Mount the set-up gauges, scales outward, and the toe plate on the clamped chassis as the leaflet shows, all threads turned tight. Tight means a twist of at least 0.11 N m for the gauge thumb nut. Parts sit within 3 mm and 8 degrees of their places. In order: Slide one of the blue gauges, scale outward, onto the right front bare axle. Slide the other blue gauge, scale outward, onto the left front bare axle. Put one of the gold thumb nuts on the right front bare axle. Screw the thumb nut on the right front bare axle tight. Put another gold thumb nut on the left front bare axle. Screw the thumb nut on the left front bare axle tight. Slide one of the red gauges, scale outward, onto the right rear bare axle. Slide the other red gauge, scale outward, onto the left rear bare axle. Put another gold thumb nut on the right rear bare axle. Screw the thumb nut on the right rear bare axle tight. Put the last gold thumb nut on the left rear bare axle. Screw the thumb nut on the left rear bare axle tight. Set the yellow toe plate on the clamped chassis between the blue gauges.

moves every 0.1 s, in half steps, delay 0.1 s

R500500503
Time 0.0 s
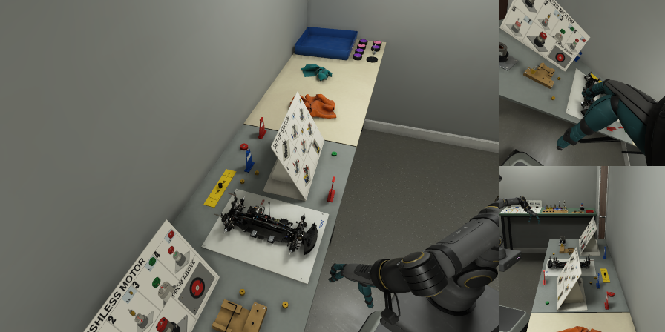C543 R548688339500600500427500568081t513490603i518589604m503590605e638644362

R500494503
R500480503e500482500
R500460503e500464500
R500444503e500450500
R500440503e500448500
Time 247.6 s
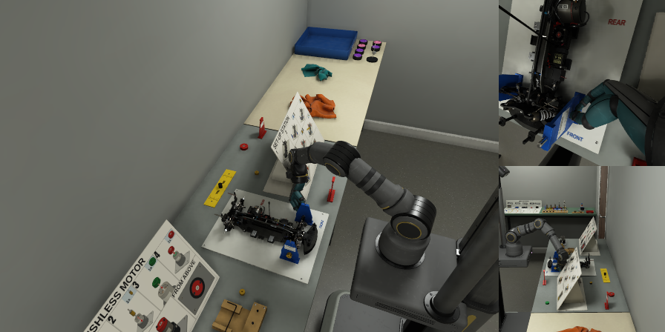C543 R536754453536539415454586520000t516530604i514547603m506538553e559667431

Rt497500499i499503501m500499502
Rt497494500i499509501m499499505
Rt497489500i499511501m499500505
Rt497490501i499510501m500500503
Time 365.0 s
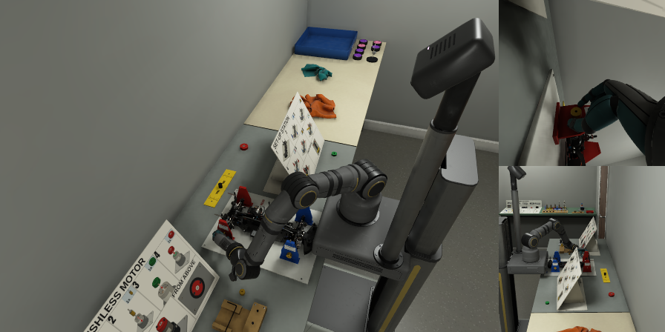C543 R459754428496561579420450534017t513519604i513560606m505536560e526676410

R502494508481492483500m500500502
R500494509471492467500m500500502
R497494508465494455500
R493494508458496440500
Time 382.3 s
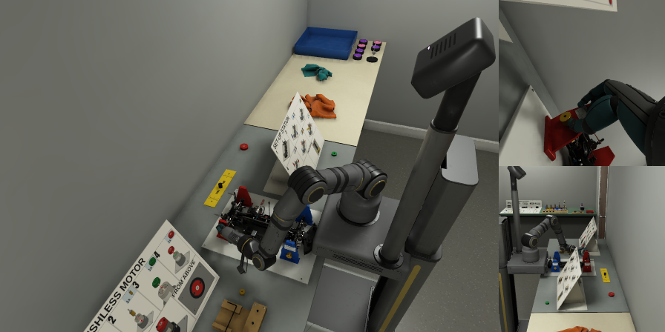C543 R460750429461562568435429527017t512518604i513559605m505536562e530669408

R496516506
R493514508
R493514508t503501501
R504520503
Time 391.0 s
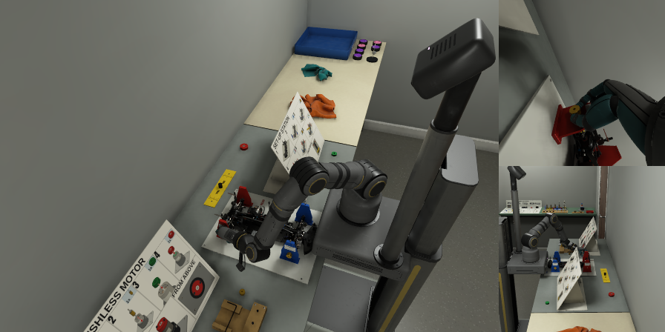C543 R460754429475574563422446533005t513528604i515552605m505537556e531665409

R496498502497498493500t500499500i500501500m500500501
R490494502482500458500
R488492503472500436500t500499500i501502500
R486492504467500421500t500499500i501502500
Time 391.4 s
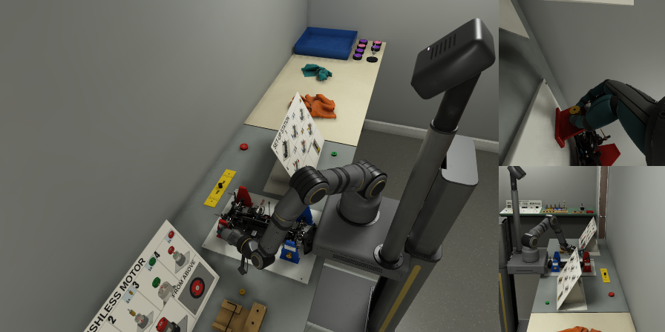C543 R460754429472571564425442531008t513525604i515554605m505537556e531667408

R487492506462500412500t500497499i500504500
R487494506458500403500i500502500
R488498508455498400500t500502500i497499500m500500507
R488502508456498403500
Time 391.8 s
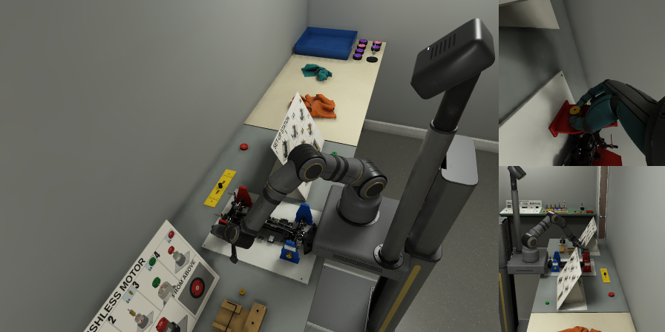C543 R460754429515587547408494540012t512523604i515557605m505537556e530659422

R491504509462498414500i498497500m500500505
R494504507468498433500t500503501i499496500
R498502505479498457500t500501500i500498500
R502498504496500491500t501509497i502490497m500500498
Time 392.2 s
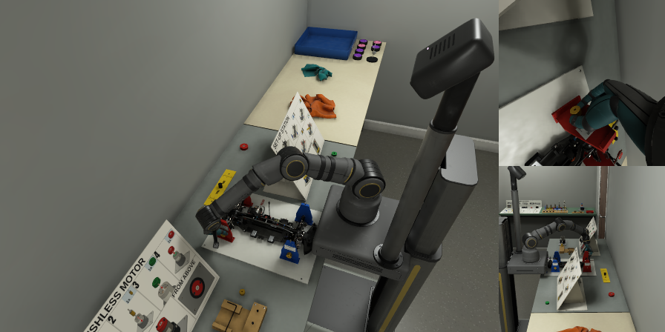C543 R459754429562574525422554532008t513525605i513555606m505536562e520677434

R506496499511500523500t502517493i503482493m500500497
R509492496526500560500t502520492i503480491
R513492494538500588500t502520492i503479491m500500497
R514492493544500607500i504480492
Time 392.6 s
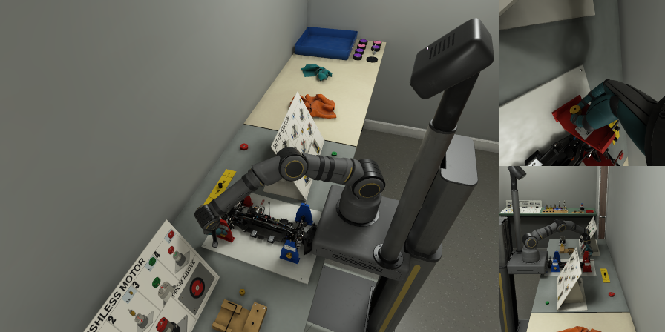C543 R459754429554579530417543535005t512527603i513552605m505536560e522670434

R515496490545498614500m500500497e554456381
R514504491543496610500t503519493i495480491
R512508492541496600500
R507508501535496588500t504517494i493487494m500500497
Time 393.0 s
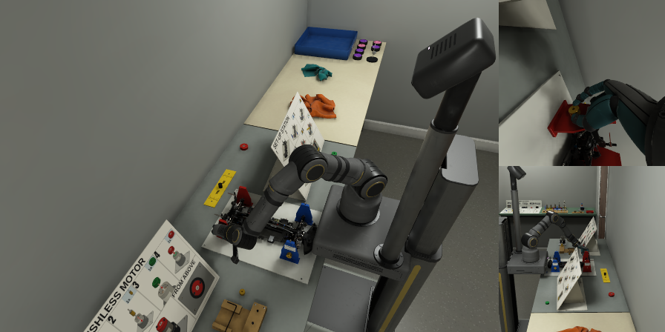C543 R460754429491582556414466537000t510530603i524547604m505536556e532662411

R504510503530496572500i492491496
R500506509520498546500t505508497i495500500
Rt507503500i497503501m500501500
Rt507499501i497507502m500501501
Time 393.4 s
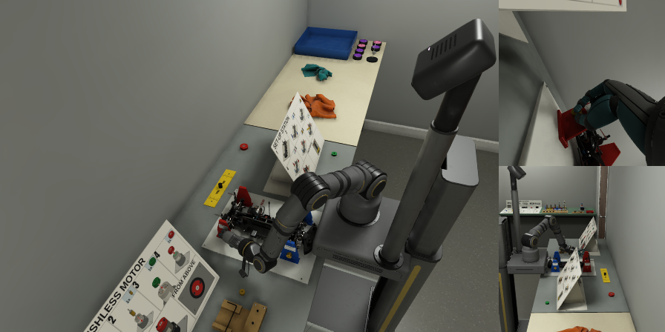C543 R461755427462565566432432528000t507532602i517541602m505536554e532671403

Rm500500502
Rt505502500m500500502
Rt501506499i499503502m500500501
Rt500502500i500501501m500500499
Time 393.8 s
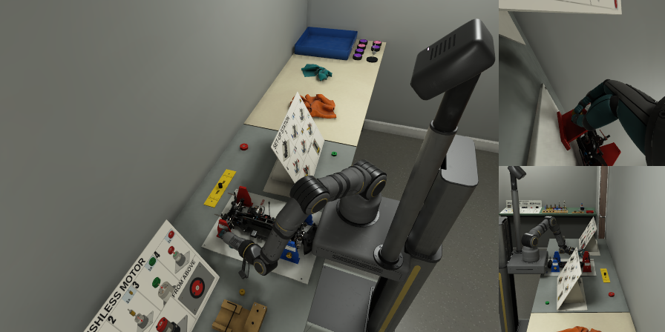C543 R460755427460563567434430527000t510528604i516540601m505537556e532672402

Rt499500499i500501500
Rt500499499i500502500
Rt500499500i500504501
Rt500498500i500505502
Rt500494500i499512503m500500501
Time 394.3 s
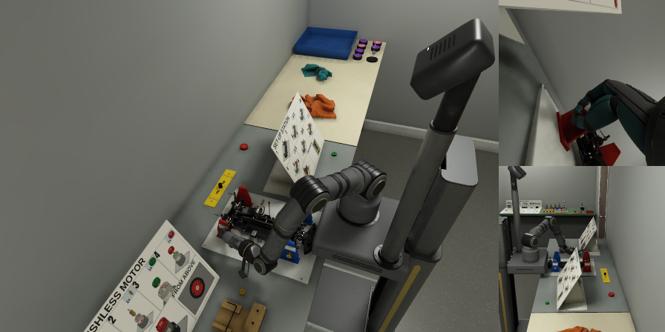C543 R460755427460563567434430527000t510526604i516540600m505537555e532672403

Rt502491500i498521505m500500504
Rt502493501i496527506m500500505
Ri496531506m500500505
Rt501499501i495535505m500500504
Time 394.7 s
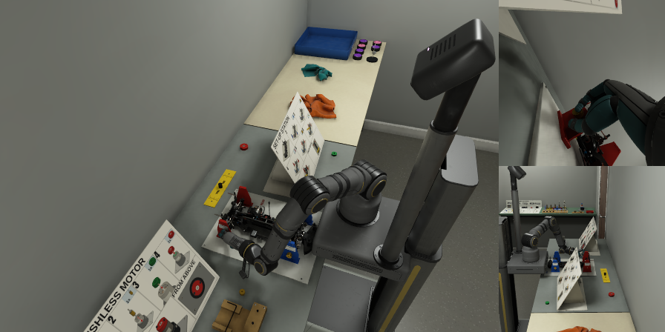C543 R461755427460563567434430527010t511518604i516544600m505537559e532673402

Rt501500500i494538503
Ri493540502
Ri492541500
Ri490543499
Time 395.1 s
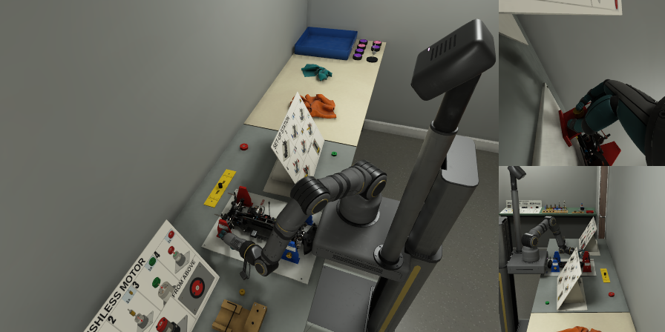C543 R461756426461564566433431527013t512518604i515549602m505537562e532673402

Ri490545497
Ri490546496
Ri490545496
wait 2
R495488522
R496492520i491545496
R497496512
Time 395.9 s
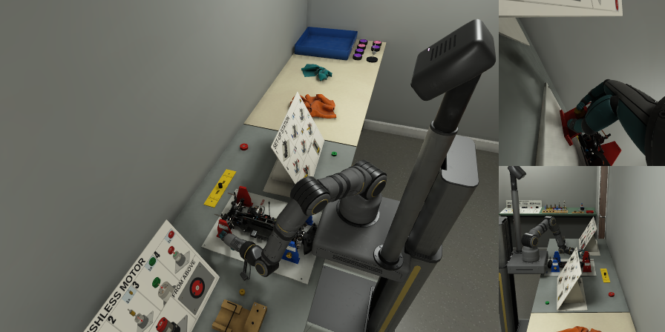C543 R461756426461564566433431527014t512518604i513552603m506537562e532673402

R498498505
R496498502i492542496
R496496502t500498500i493541495
R493494503502502504500i494539494
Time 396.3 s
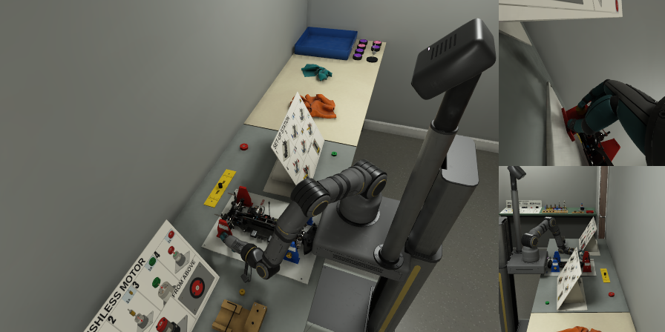C543 R462757424461563567434430527018t512517604i512559605m506537562e532675401

Ri495538494
hold
Ri502482503
Ri504470506
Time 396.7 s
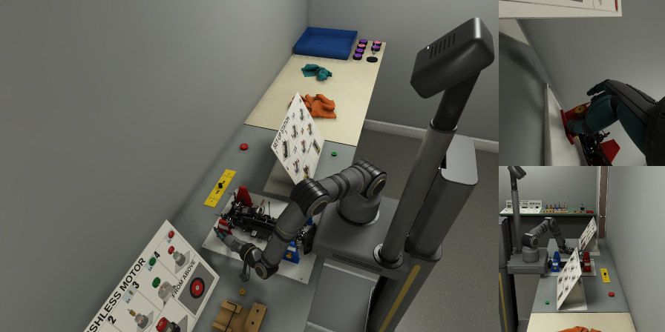C543 R461757425461562568435429527038t512516604i508595600m505537562e531675401

Ri504473503
Ri502487500
Ri501494500
hold
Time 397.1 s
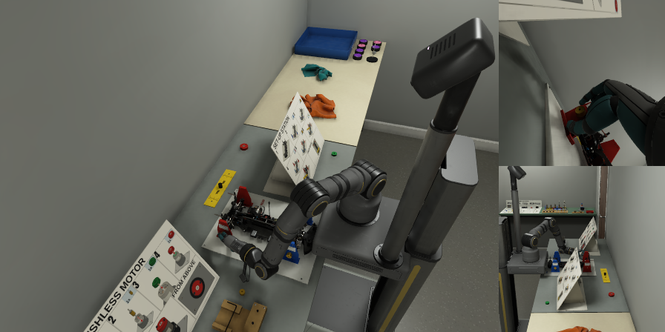C543 R461757425461562568435429527022t512516604i512563605m505537562e531675401

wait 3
R499496507
R499494512
R497492517
R497490521
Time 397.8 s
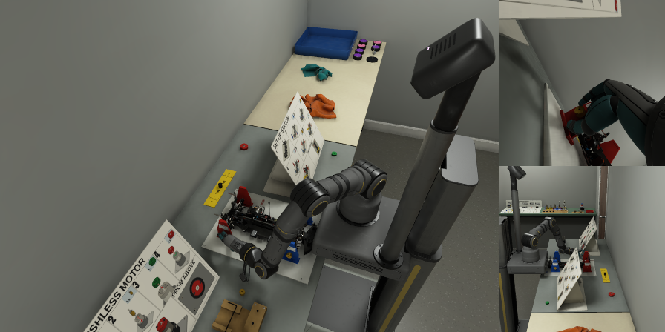C543 R461756426461562568435429527021t512516604i513562605m505537562e531674402

R496490520
R497492517
R498494510
hold
